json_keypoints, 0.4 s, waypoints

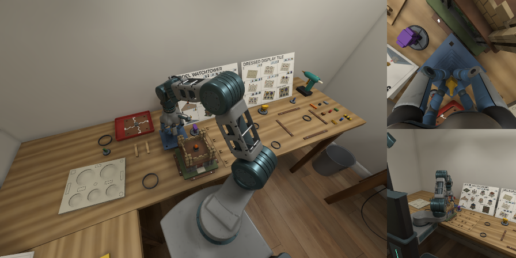R 525 -15 70, 0 0 -100, 13 99 0, 19, tips 0 -18 158, 19 0 158, 0 20 158, -20 0 158. Base. Camera 8 127 705, 57 -30 -76, -46 -89 0
{"arm": {"points": [524.4, -14.3, 190.0, 522.1, -34.0, 70.0, 527.2, 4.7, 69.9], "thumb": [0.0, -17.9, 158.2], "index": [18.6, 0.0, 158.3], "middle": [0.0, 20.2, 158.1], "ring": [-19.7, 0.0, 157.9]}, "base": [0.0, 0.0, 0.000]}

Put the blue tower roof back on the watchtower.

{"arm": {"points": [524.5, -14.2, 197.7, 523.2, -25.2, 77.7, 526.0, -4.2, 77.7], "thumb": [0.0, -6.6, 152.2], "index": [2.1, 0.0, 149.3], "middle": [0.0, 4.8, 149.3], "ring": [-4.4, 0.0, 149.8]}, "base": [0.2, 0.0, 0.000]}
